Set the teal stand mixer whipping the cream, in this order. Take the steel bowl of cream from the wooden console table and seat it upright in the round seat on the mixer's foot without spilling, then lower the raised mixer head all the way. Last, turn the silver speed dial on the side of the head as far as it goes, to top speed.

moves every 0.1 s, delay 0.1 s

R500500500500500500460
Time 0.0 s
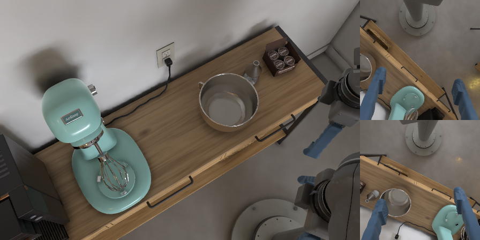C567 R578670317500600500461500408124e623637379 L557663268500600500462500408124e548633192

R500503503500501501460
R500508509500502501460
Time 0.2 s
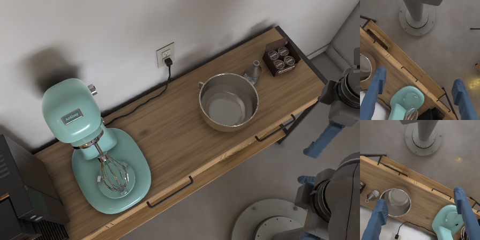C567 R578670317500600500461500408124e623637379 L557663268500600500462500408124e548633192

R500518519500504503500
R500529531500507505500
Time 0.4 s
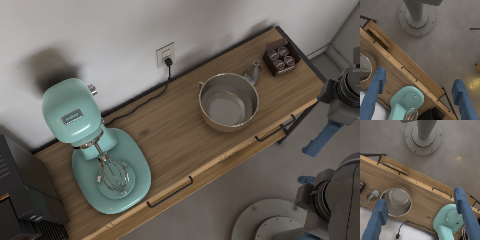C567 R578671318499600500461500408124e624638380 L557663268500600500462500408124e548633192

R500538540501509506460
R500542545501511507460
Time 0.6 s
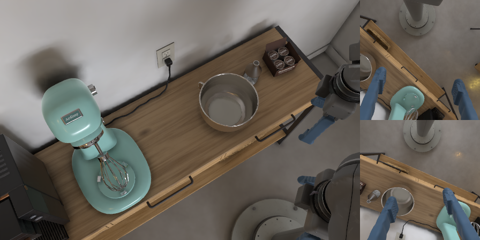C567 R578678325495600500456498410074e626642385 L557663268500600501462501408124e548633192

R500544546501511507471
R500544547501511507500
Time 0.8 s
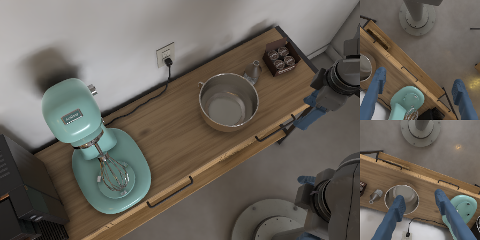C567 R578686333491600501450496414045e631648392 L557663268500600501462501408124e548633192

R500544547501511507500
R500544547501511508500
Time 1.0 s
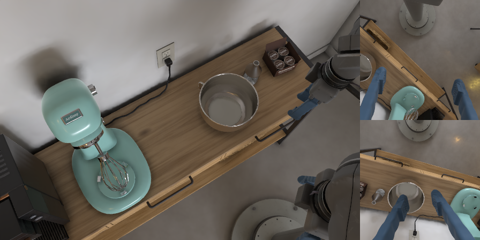C567 R578694342487599502444494417044e637656398 L557663268500600501462501408124e548633192

R500545547501511508500
R500544547501511508500
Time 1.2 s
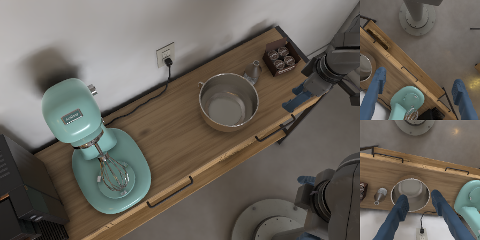C567 R578702350482598504439492421044e643663403 L557663268500600501462501408124e548633192

R500544547501512507500
R500544547501511507500
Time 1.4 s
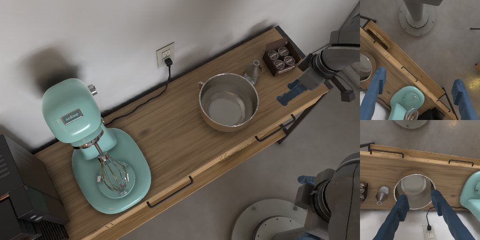C567 R578710359477597505434489426044e651671407 L557663268500600501462501408124e548633192

R500544547501511507500
R500544547502511508500
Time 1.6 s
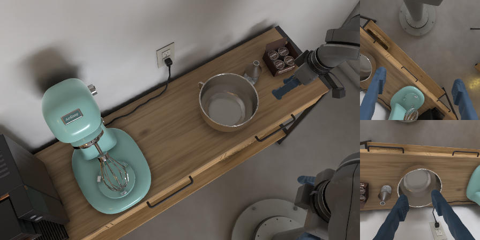C567 R578719368474596507429486431044e658678409 L557663268500600501462501408124e548633192

R500544545502511508500
R501545542502511508500
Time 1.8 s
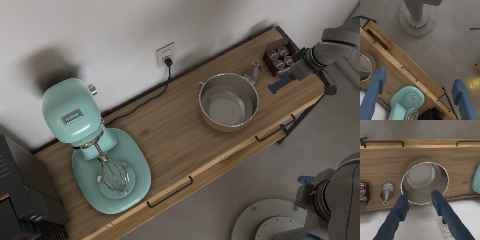C567 R577727376470595510425483436044e665685410 L557663268500600501462501408124e548633192

R502546536501511507500
R502547530501510507500
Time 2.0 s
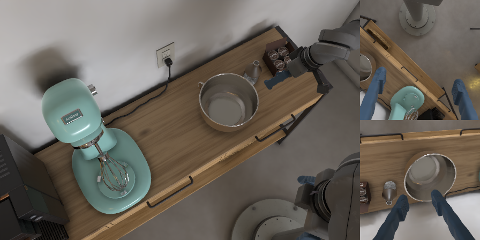C567 R578735384466593513422480441044e672691410 L557663268500600501462501408124e548633192

R503548522501510507500
R504550515501509507500
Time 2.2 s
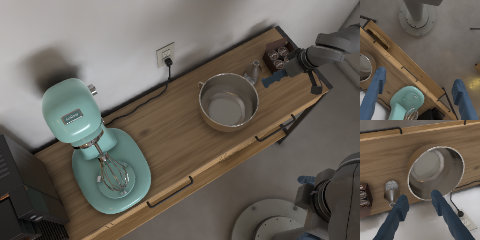C567 R578742388464592515420477445044e678696409 L557663268500600501462501408124e548633192

R505549509501509506500
R505548506501508506500
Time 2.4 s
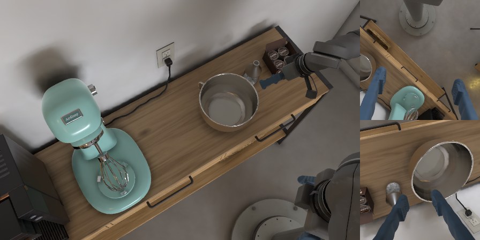C567 R579753392461590518417474451044e683698408 L557663268500600501462500408124e548633192

R504540503501507505500
R503530502500505504500
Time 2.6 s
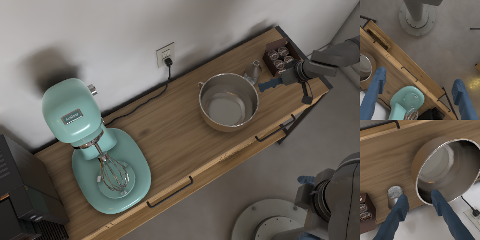C567 R580762393459589521415471455044e685700407 L557663268500600500462500408124e548633192

R502517500
hold
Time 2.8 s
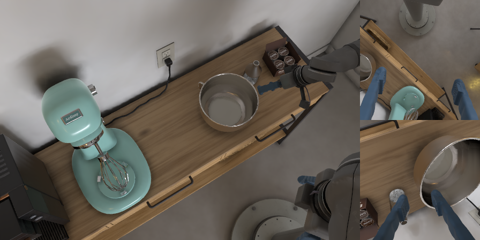C567 R580767393457588522415469458044e686701406 L557663268500600500462500408124e548633192

hold
hold
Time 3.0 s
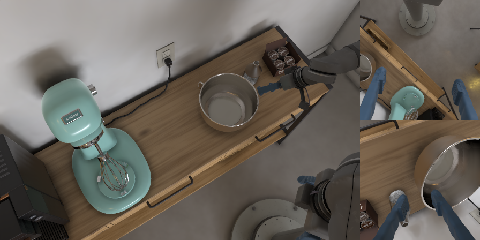C567 R581768393457587522415469458044e687701406 L557663268500600500462500408124e548633192

R498505501
R495510503
R491518505
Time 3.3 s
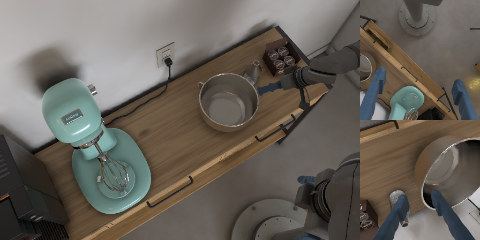C567 R580768393457587522415469458044e687701406 L557663268500600500462500408124e548633192

R488524506
R487528507
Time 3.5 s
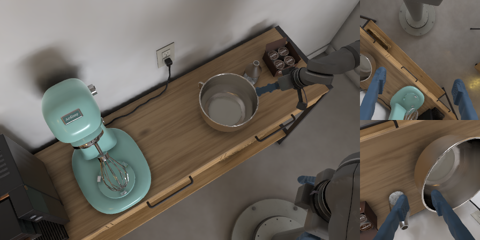C567 R580770394457588522415469458044e685701407 L557663268500600500462500408124e548633192

R487529507
R487527507
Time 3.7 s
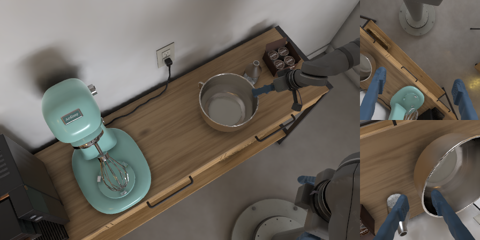C567 R577776395457588522415469458044e682702408 L557663268500600500462500408124e548633192

R488525507e481500505
R491519505
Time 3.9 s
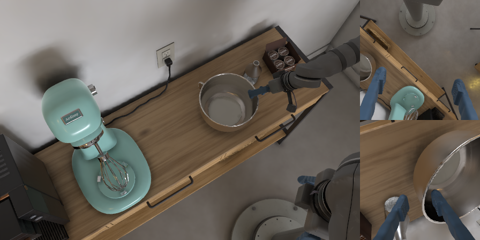C567 R574782397457588522415469458044e678702409 L557663268500600500462500408124e548633192

R494512504
hold
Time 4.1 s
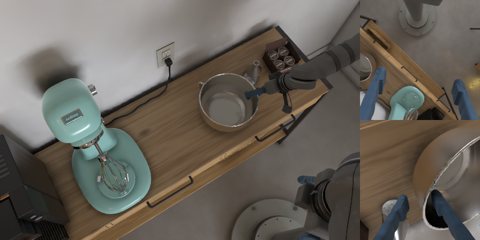C567 R572786398457588522415469458044e675702410 L557663268500600500462500408124e548633192

hold
hold
